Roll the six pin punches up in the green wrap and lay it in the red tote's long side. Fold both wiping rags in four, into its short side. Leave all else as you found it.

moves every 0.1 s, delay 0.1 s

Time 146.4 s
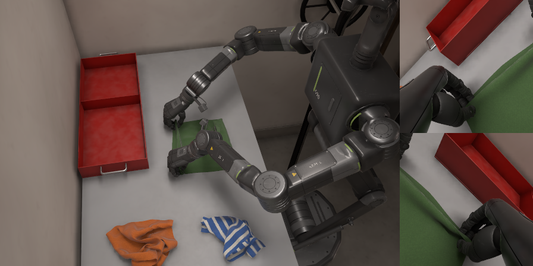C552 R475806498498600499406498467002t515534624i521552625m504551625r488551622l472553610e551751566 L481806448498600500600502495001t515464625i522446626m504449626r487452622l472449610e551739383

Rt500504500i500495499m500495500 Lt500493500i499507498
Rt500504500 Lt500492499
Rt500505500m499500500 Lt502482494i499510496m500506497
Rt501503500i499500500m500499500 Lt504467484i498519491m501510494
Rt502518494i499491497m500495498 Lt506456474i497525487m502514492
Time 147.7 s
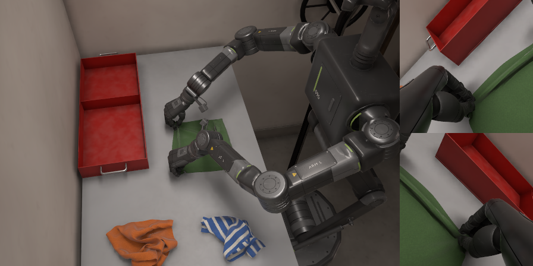C552 R475806498498600499406498467000t515540624i522550626m504547625r488547622l473549609e551751566 L481806448498600500600502495000t516459624i522449626m504453626r487453622l473451610e551739383

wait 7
Li496527486
L502502498
R502500502 L502499498
R502496502 L502496498
R502493501 L503492499
R502490500 L503489499
R503489499 L504488499
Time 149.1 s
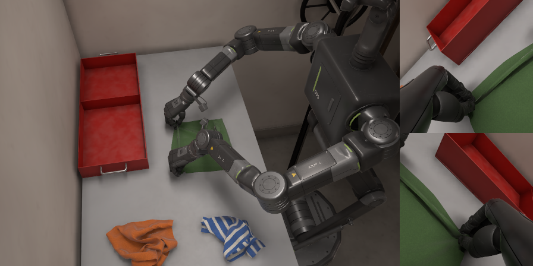C552 R476804498499600499406498467000t515540624i522550626m504547625r488547622l473549609e551750566 L481804448498600500600502495000t516459624i522449626m504453626r487453622l473451610e551738382

R504488499 L504488499
R505486500 L506486500
R506484500 L507484501
R508482500 L509481501e498489495
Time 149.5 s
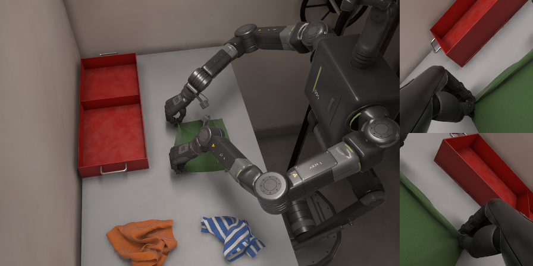C552 R477800498498600499406498467000t515540624i522550626m504547625r488547622l473549609e551749568 L483799448498600500600502495000t516459624i522448626m504453626r487453622l473451610e551736380

R509480500e499490507 L510480500e498488494
R511480501 L512480500e499489494
R512481501 L513481501
R515482501 L515482501
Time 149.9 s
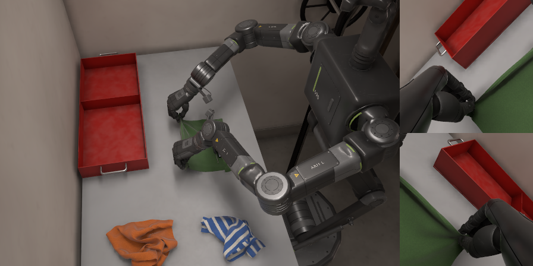C552 R480792499498600499406498467000t515540624i522551626m504547625r488547622l473549609e552745571 L487791448498600500600502496000t516459624i522448626m504453626r487453622l473451610e550731377

R516481501 L518482501500500499500
R518481501 L520481502
R519482502 L521482503
R521484502500499499500 L522484503
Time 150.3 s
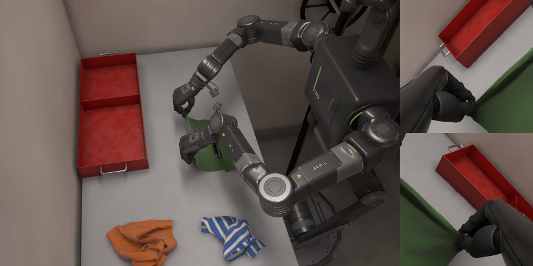C552 R487785499498600499406498467000t515540624i522550626m504547625r488547622l473549609e554742575 L494784449499600500600501496000t516459624i522448626m504453626r487453622l473451610e551729374

R522486503 L523486503
R523488502 L524488502e501493496
R524490502 L524490502e501494496
R525491503 L525493503e501496496
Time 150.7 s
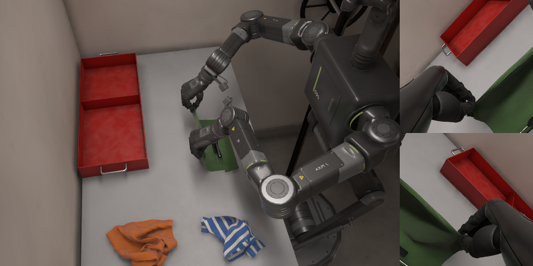C552 R495780500499600499406499466000t515540624i522550626m504547625r488547622l473549609e557739579 L503779450499600500600501496000t516459624i522448626m504453626r487453622l473451610e552726372

R526494503 L527496503
R526496503 L527497503
R526498503 L527499503
R526500503 L526501504
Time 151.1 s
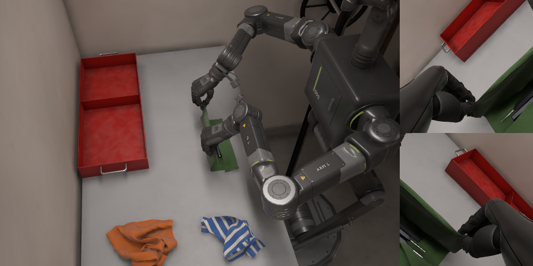C552 R506778502499600499406499466000t515540624i522550626m504547625r488547622l473549609e562737583 L513778451499600500600501496000t516459624i522448626m504453626r487453622l473451610e552727372

R526503503501500499500 L526503503500500499500
R526505503 L526506503
R525507503 L525508503e500506502
R524509502 L524510503e500507503
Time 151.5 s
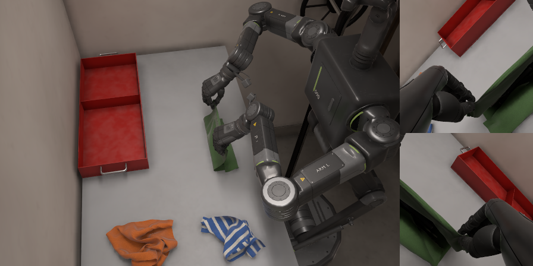C552 R516780503499600500406499466000t515540624i522551626m504547625r488547622l473549609e566736586 L523780453499600500600501496000t516459624i522448626m504453626r487453622l473451610e553730372

R523511502 L523511503e500508504
R521512502 L521513502e501510504
R519513502 L519514502
R518515501 L518515502
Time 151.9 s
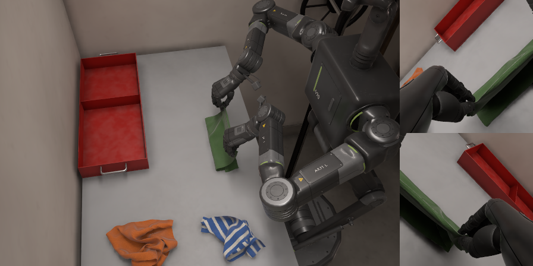C552 R525785504500600500406500466000t515540624i522551626m504547625r488547622l473549609e571735589 L532785454499600500600501496000t516459624i522448626m504453626r487453622l473451610e553734373

R517516501 L517516501
R516517501 L516517501
R513517501 L514517501
R510516501 L511516501
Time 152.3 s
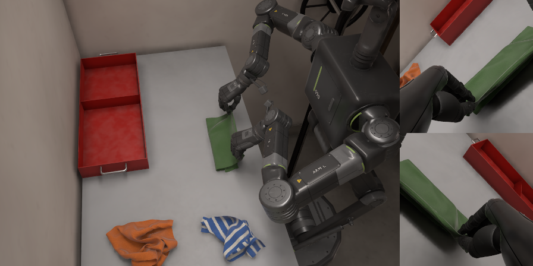C552 R531791505500600500406500466000t515540624i522551626m504547625r488547622l473549609e574736590 L539791455499600500600501496000t516459624i522448626m504453626r487453622l473451610e554739375

R509515500 L509515500
R507514500 L506515500e501507502
R506515500 L506515499
R506515500 L505515500
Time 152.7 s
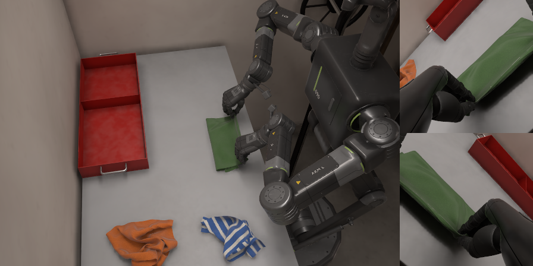C552 R534798505500600500406500466000t515540624i522551626m504547625r488547622l473549609e576739590 L542798455500600500600500496000t516459624i522448626m504453626r487453622l473451610e555743376

R506513499 L506514500
R503508499 L504509499
L502503499
hold
